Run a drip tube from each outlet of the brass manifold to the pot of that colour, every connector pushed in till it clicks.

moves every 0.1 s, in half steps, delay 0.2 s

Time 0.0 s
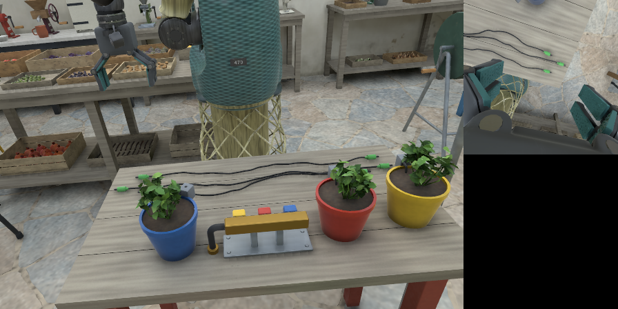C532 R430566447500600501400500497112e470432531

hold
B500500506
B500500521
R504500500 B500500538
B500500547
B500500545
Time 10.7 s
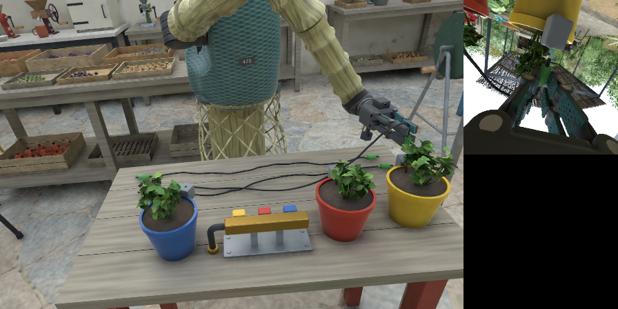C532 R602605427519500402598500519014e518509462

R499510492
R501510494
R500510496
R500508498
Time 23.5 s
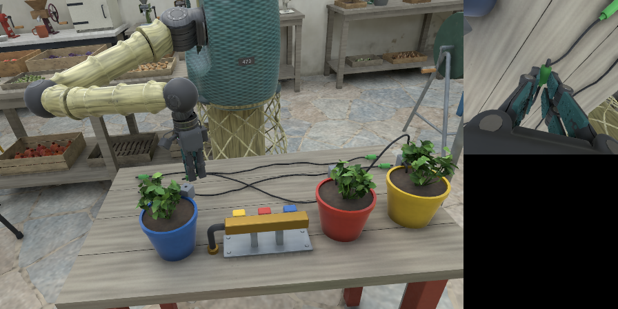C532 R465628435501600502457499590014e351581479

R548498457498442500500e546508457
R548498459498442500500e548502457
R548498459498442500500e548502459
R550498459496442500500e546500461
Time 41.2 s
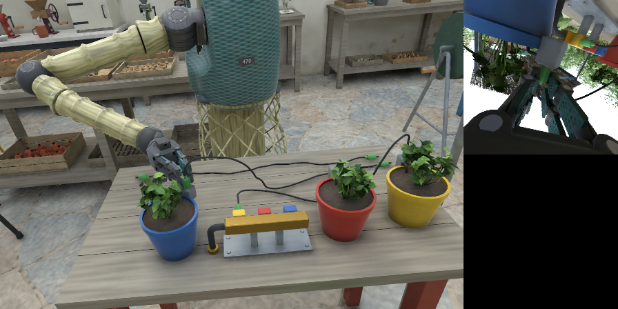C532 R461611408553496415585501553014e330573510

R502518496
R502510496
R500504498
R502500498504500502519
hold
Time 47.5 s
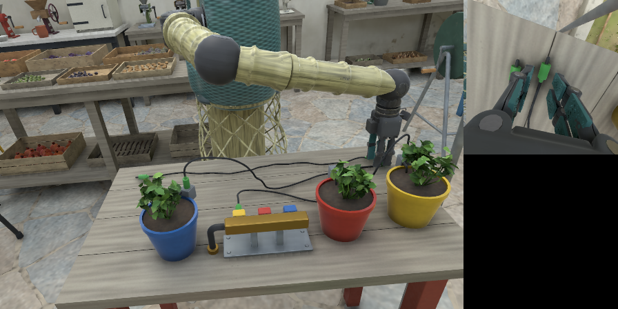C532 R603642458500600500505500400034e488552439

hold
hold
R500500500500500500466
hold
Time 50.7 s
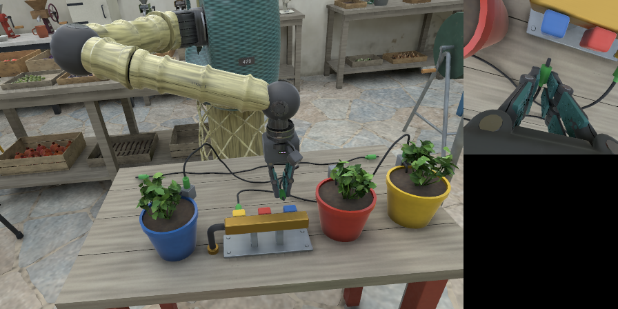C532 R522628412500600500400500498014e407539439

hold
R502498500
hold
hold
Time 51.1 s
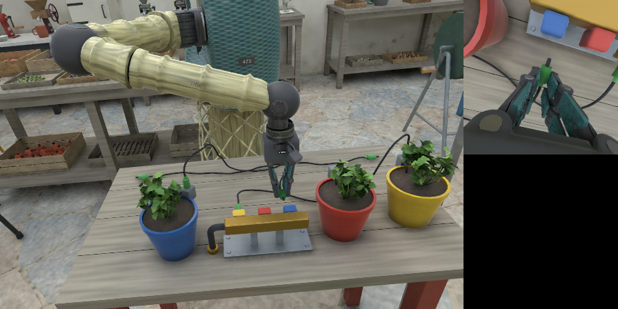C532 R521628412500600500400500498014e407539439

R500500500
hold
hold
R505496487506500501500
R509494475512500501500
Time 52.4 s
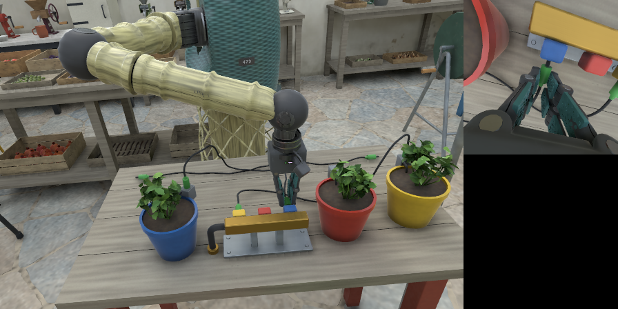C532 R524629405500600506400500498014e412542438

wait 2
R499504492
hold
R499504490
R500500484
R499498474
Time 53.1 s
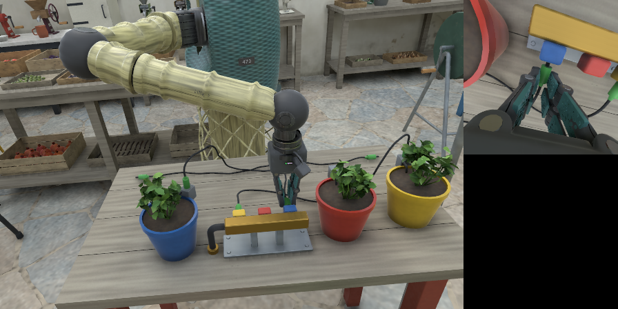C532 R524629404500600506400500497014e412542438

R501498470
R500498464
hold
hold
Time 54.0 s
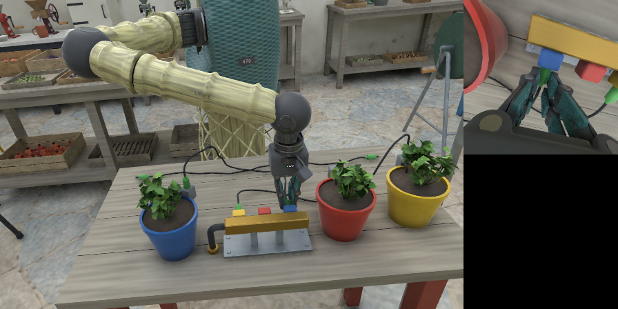C532 R524628402499600509400500497014e414542437

R500498496e492494503
R500498500496500500520e494494503
Re498500500
hold
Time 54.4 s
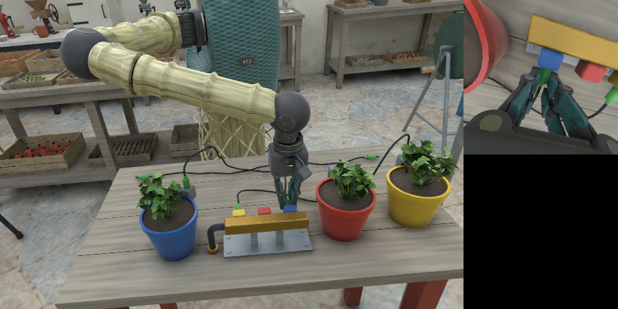C532 R524629402500600507400500497014e413542437

hold
hold
hold
hold
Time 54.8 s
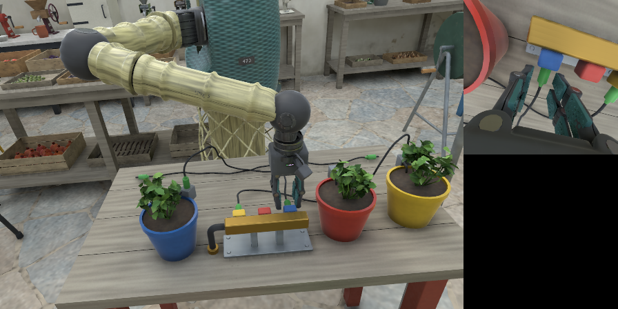C532 R524628402500600506400500498034e413542437

hold
R500500502
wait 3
R500476500
R503450506500496498500
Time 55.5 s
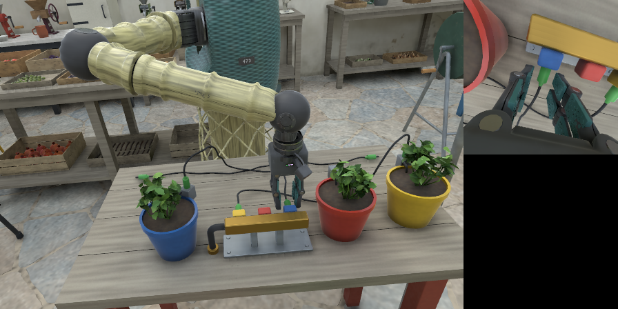C532 R524628402500600506400500498034e413542437

R511430531497482492500e479468510
R524430560497466488500e477476510
R548450577497452490500e502484502
R571478585500446496500e537492490
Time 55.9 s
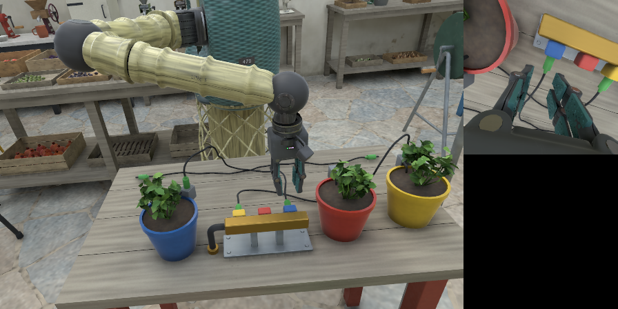C532 R525618406503600504401503489034e410537438

R589500583498446500500e568502481
R595508579498448500500e584504479
R594516577498450500500e589508481
R592520575498450502500e597508484
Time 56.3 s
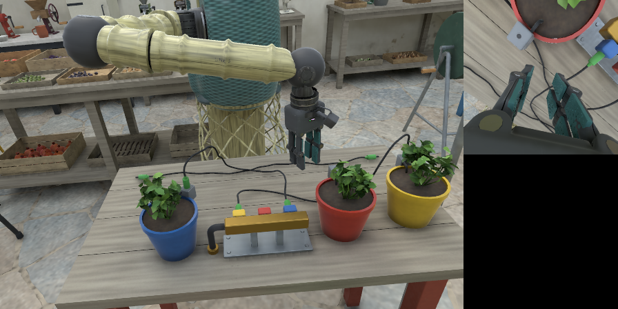C532 R541613424504600504413506451034e417535437

R594524573498450502500e601510488
R596526573498450500500e599518490
R596528571498450500500e600522494
R595528569496450500500e604520499
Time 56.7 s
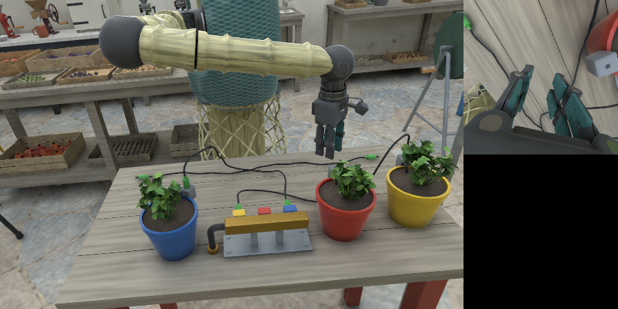C532 R561618440501600504437504423034e438537434

R595534569496452500500e607520505
R595534567496452498500e604518509
R591538563498452498500e602524514
R582540558498456500500e594528516
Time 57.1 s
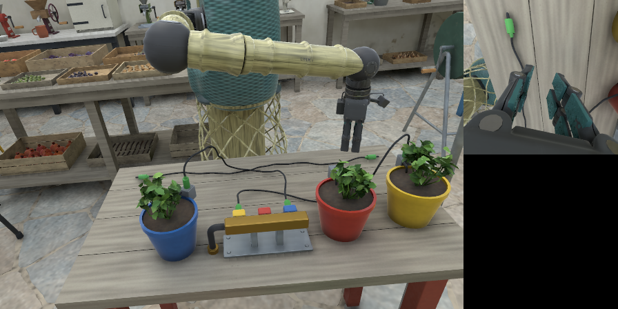C532 R581625455500600502469502405034e461541434

R563534546498466500500e570522515
R541524530498476498500e545514511
R520512514498488498500e523512506
R507504505e506506501
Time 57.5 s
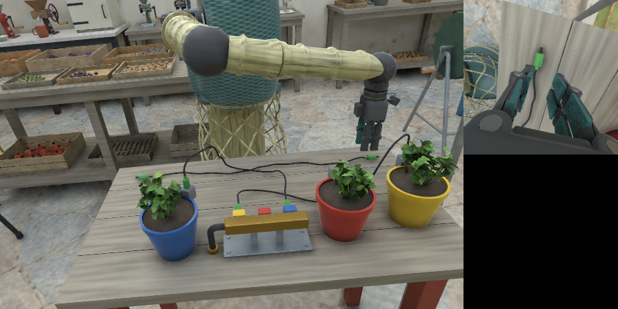C532 R597632467499600501499501400034e482546437

hold
R498500500500500500500
R498500500
R498516502
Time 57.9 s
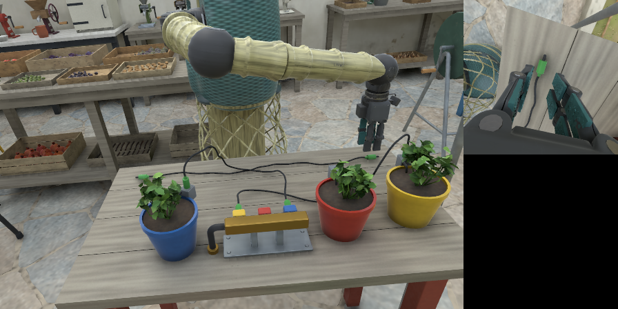C532 R599633468500600500502500400034e485547438

R498532504
R500540504e502526500
R500540502
R498538502
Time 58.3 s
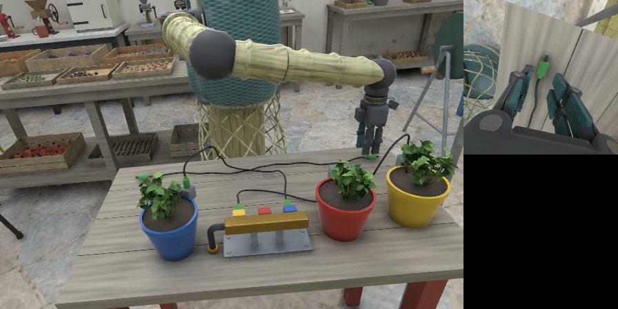C532 R599638469500600500502500400034e485549438

R498530500
R500516500
hold
hold
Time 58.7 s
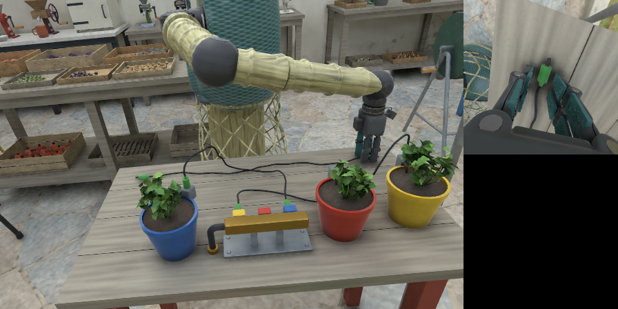C532 R598645469500600500502500400034e486553438

R500500500500500500466
hold
hold
hold
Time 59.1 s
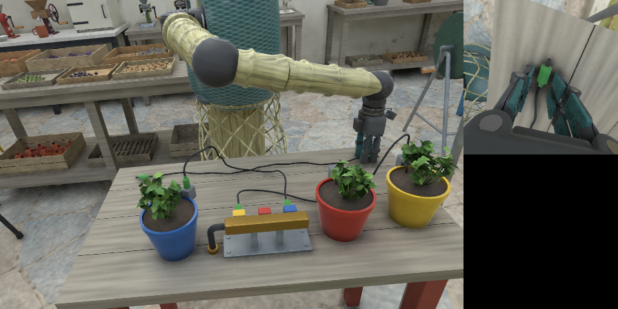C532 R598645469500600500502500400024e486553438

hold
hold
R500472500e496490498
R496444496496498502500e494466499
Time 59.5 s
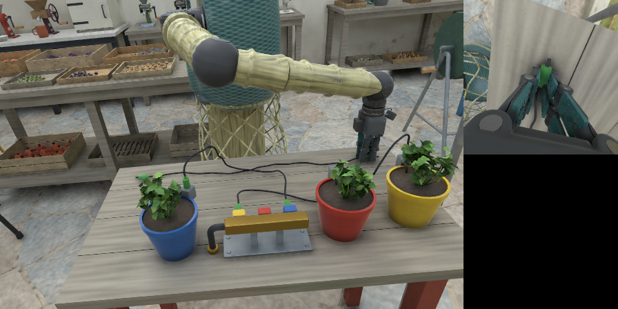C532 R598645469500600500502500400014e486553438

R482422480487486513500e504436504
R466414463479474526500e519412512
R457422450473466535500e524402518
R452440445468464539500e535408525
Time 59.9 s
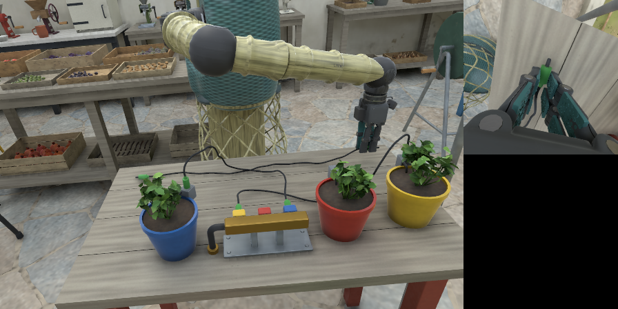C532 R596633466494600494509494401014e486546438

R450452443466462542500e537416528
R450456443466462544500e535420531
R450460445466464544500e531426531
R450462445466464544500e532432533
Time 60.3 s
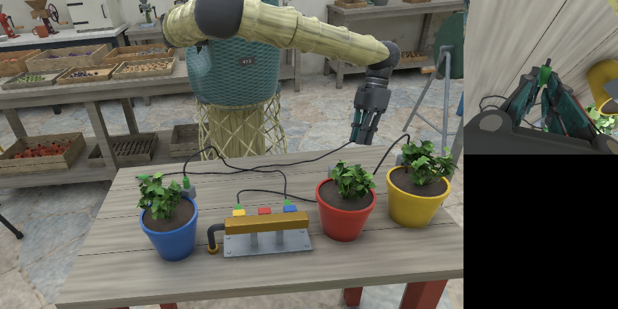C532 R585620454473590467539479410014e491527443

R452464443466464544500e532436535
R454464442466464546500e530438535
R456464444466466546500e532442537
R456466446466468544500e532446539
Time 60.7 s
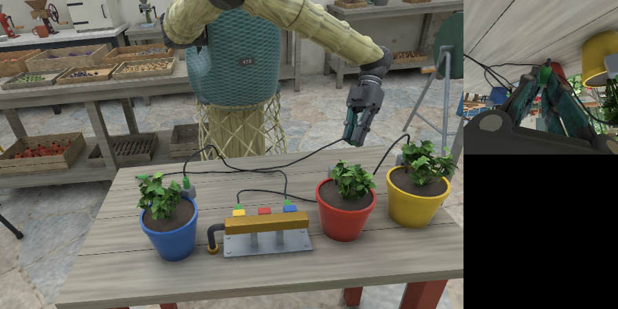C532 R575613442461568438568477431014e497512449

R458466446464468544500e534450541
R458468446462468544500e537456542
R460472446460470540500e542466542
R462476448461474536500e542476538
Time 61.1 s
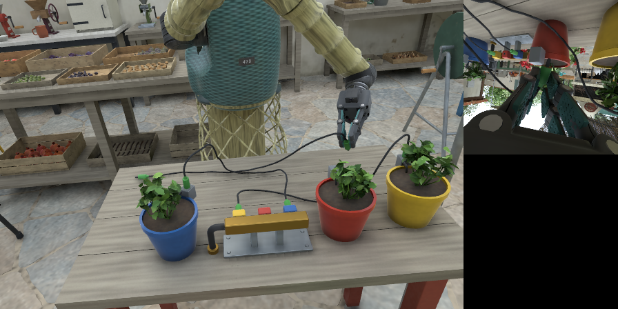C532 R566605430462536415588487455014e503500457

R472484459467480528500e537488528
R481492472476486517500
R491496487487492507500
R498498496
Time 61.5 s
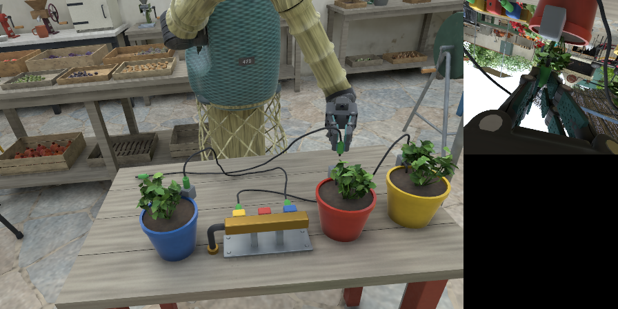C532 R559601420473504404596499473014e511495465

hold
hold
hold
hold
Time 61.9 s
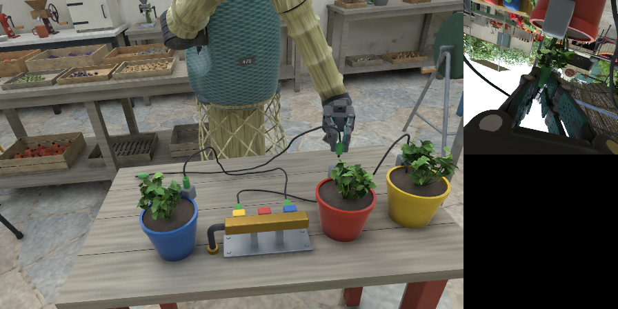C532 R558601418475500403597500475014e513495466

hold
hold
hold
hold
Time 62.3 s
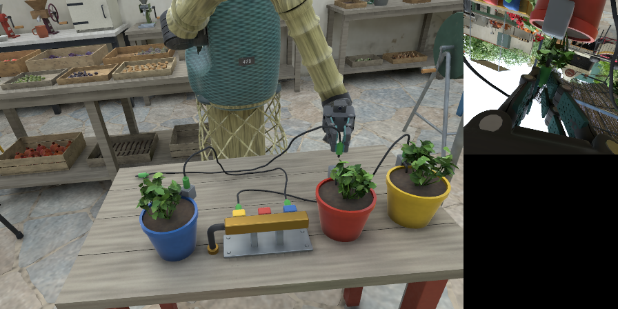C532 R558601418475500403597500475014e513495466

hold
hold
hold
hold
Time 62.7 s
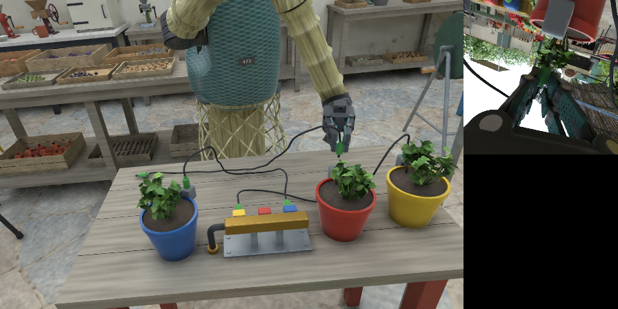C532 R558601418475500403597500475014e513495466

hold
hold
hold
hold
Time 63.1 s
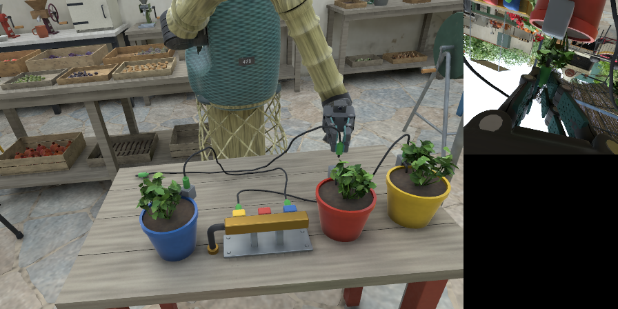C532 R558601418475500403597500475014e513495466

R496512504
R495524509
R496526504
R498520496e503518492
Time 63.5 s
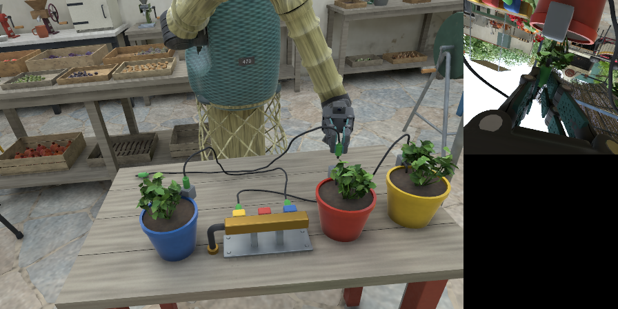C532 R558603419475500403597500475014e513496466

R497516492e499516490
R495512492e499512494
R497510494e500508496
R498508496
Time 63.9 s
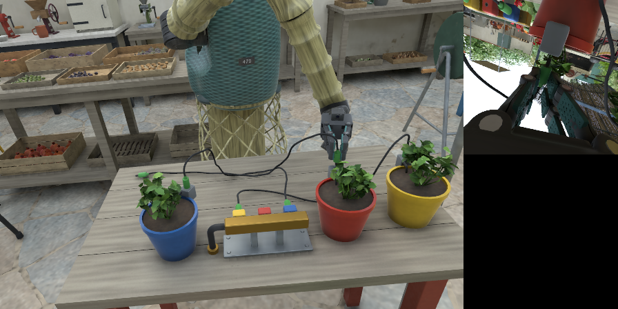C532 R557607418475500403597500475014e515500464

R498508496
R498510498
hold
hold
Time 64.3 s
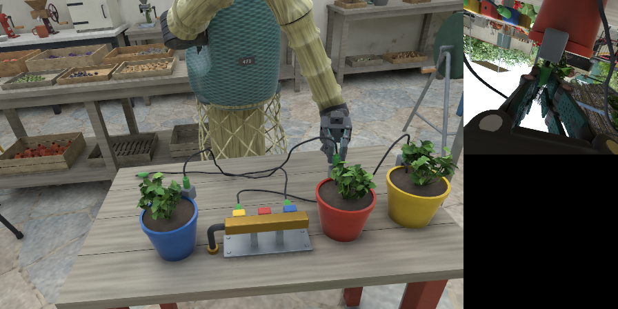C532 R557608417475500403597500475014e515501464

hold
hold
R500512500
R500518502
R500522502
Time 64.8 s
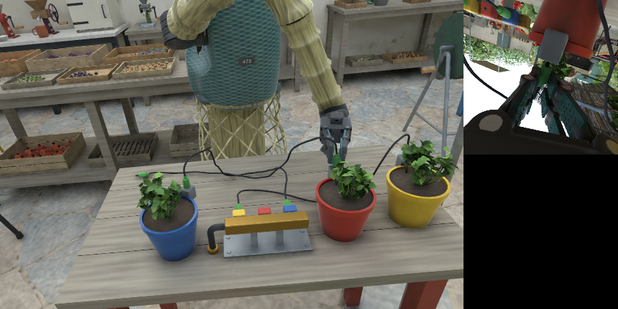C532 R557609417475500403597500475014e515501464

R500524500
R500528500
R500532500e499520490
R500526500e497518490
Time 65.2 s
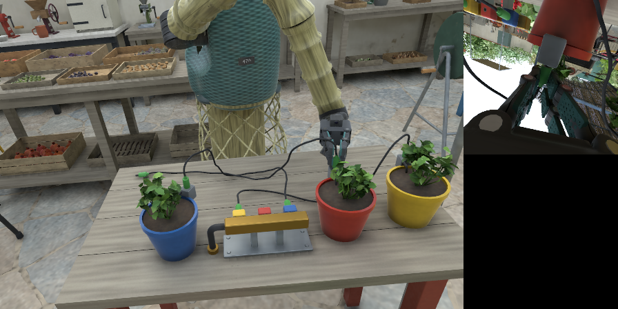C532 R557610418475498403597499475014e517503464

hold
hold
hold
R500516496
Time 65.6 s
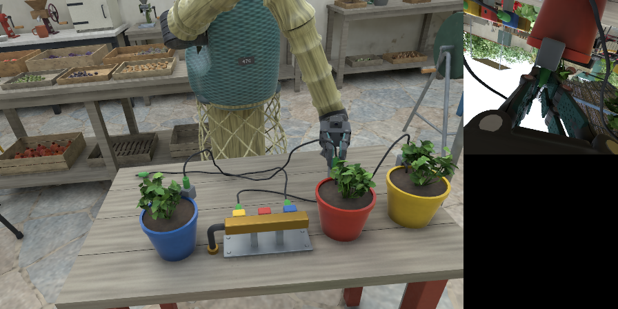C532 R557611418475497403597499475014e517505463

R500508496
R500504498
R500500502504500500520
hold
hold
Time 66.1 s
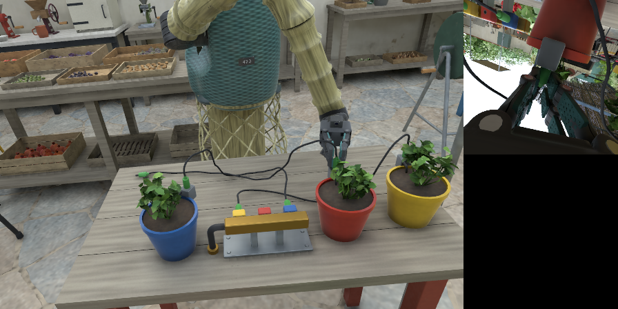C532 R557611418475499403597500475014e516504464

hold
hold
hold
R502500524e502502500
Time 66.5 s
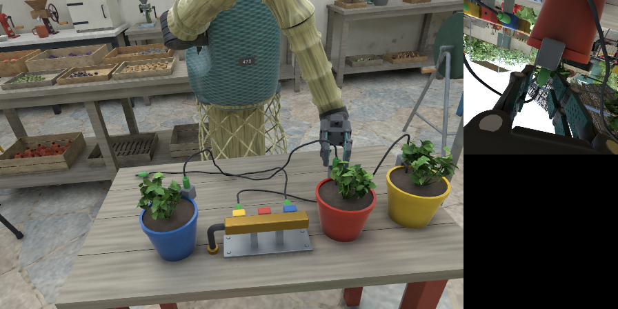C532 R557611418475500403597500475034e516503464

R501500548502502498500e491510489
R468500564509516489500e461510470
R426500566514532478500e438498462
R395500553510542465500e439484472
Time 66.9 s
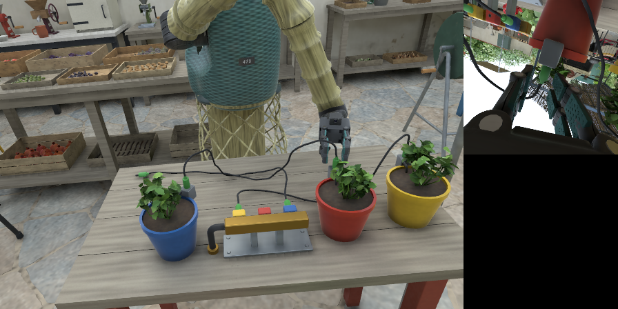C532 R557611423475501403597500475034e515504463

R383502540501548456500e464458500
R385506534491554451500e470458505
R389508532485556449500e457474492
R392512525481558450500e429492471
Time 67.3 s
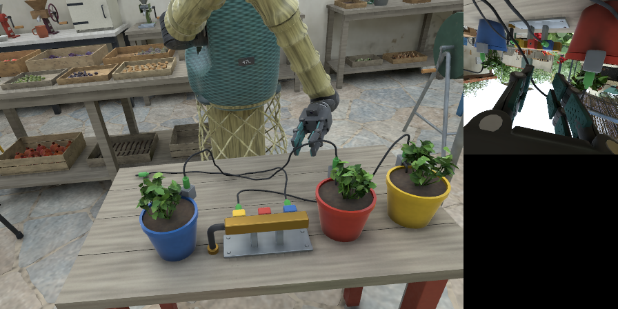C532 R537611434452517414584480449034e504499458

R394512523479558450500e407502459
R400514524479558452500e391504457
R404514526479558452500e383502462
R404516526477560454500e378500468
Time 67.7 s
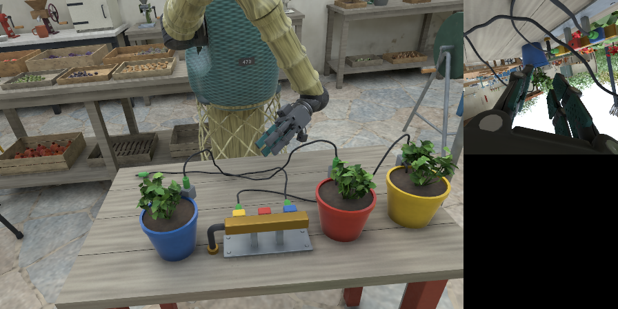C532 R514613440430529435545447428034e490496453

R404514524475560456500e373496477
R408512524476562458500e370496485
R410510523474562460500e365494494
R412510525472562465500e361496500
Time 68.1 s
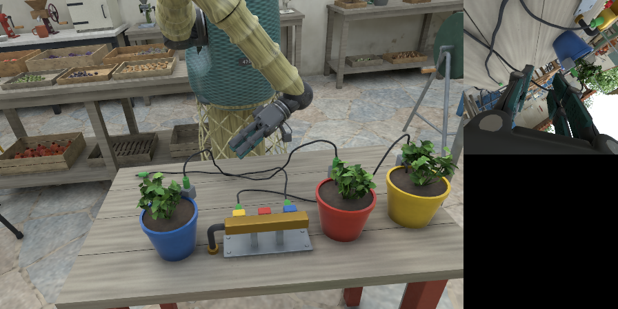C532 R494616445421546461492428431034e465496447

R414512525474564466500e358496509
R418510524474564466500e353498519
R420510524475564468500e350498529
R422510526475566470500e347502540
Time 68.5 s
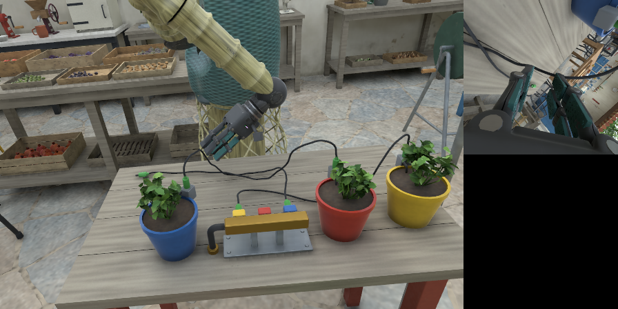C532 R475618450424563486446426461034e435495447

R424510524475566470500e345506552
R426512524475564472500e344514562
R428512525475564474500e345522572
R432512525475564474500e348528584
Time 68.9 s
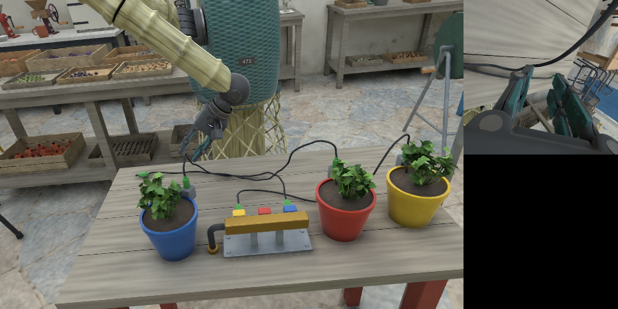C532 R458621454439579506422438508034e402495455

R436514525477562476500e357534591
R444514522480558478500e369540594
R448514519480554480500e379554597
R452514519482552484500e387560598
